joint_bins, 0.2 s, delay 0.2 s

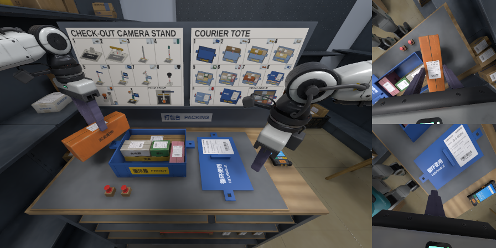R joints 133 49 -125 121 -67 77 17, 378 -218 167, 0 0 -100, 68 -73 0, 0. L joints 113 49 -102 79 104 -99 3, 519 333 219, -1 1 -100, 45 89 0, 59. Torso joints 383. Base. Head 0 38. Camera 157 1 505, 79 0 -62, 0 -100 0

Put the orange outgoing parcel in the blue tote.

128 128 128 128 128 128 128 0 126 126 133 139 130 129 111 97 128 128 128 128 128 128
